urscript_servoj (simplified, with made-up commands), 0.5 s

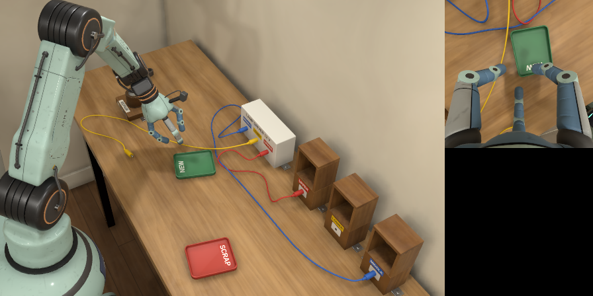R joints -39 26 114 132 -42 49, 414 211 84, 31 -30 -90, -85 -51 -13, 50, tips 0 -33 146, 29 17 146, -28 16 147. Torso joints 290. Base. Camera -18 -844 1155, 35 62 -71, 87 -49 -1
servoj([-0.6848, 0.4620, 1.9851, 2.2979, -0.7267, 0.8489])
rq_move(165)
set_thumb([0.000, -0.033, 0.146])
set_index([0.029, 0.017, 0.146])
set_middle([-0.028, 0.016, 0.147])
set_torso([0.290])
set_base([0.000, 0.000, 0.0000])

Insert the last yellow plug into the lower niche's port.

servoj([-0.8641, 0.5439, 1.8939, 2.5230, -0.9627, 1.1742])
set_thumb([0.000, -0.032, 0.147])
set_base([0.000, 0.000, -0.0001])
